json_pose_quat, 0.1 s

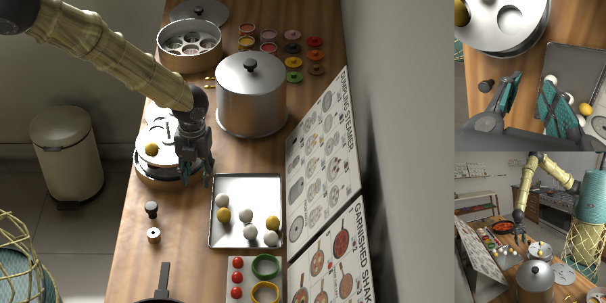R 777 -349 108, -1 1 -100, 91 -42 -1, 43. Camera 621 -1546 1348, 14 70 -70, 97 -24 -5
{"arm": {"position": [0.777, -0.349, 0.108], "rotation": [0.006, -0.844, -0.537, 0.001], "gripper": 0.043}}

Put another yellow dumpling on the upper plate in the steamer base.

{"arm": {"position": [0.803, -0.387, 0.092], "rotation": [0.003, -0.817, -0.576, -0.002]}}
